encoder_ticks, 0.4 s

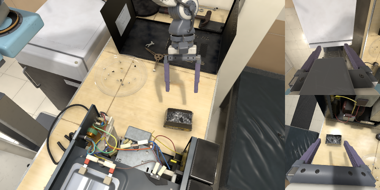R joints 73 63 65 -41 54 -55, 326 -776 188, -48 -23 -84, -17 97 -17, 80. L joints -33 24 113 0 43 32, 609 -26 289, 0 0 -100, 0 -100 0, 80. Torso joints 932. Camera -50 -788 732, 48 20 -85, 34 -94 -2
2879,2769,2792,1581,2661,1423,80,1677,2316,3334,2049,2542,2417,80,932

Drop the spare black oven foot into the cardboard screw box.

done
